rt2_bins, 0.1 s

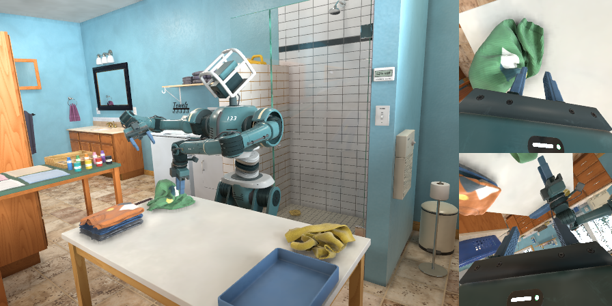R 394 -251 1150, 15 81 -57, -90 35 26, 70. L 335 -99 937, -8 -21 -97, 36 91 -22, 34. Base. Camera 1258 973 1382, -76 -62 -20, -63 78 -5

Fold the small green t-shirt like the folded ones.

0 129 129 128 138 119 131 92 127 126 123 128 128 128 176 128 128 128
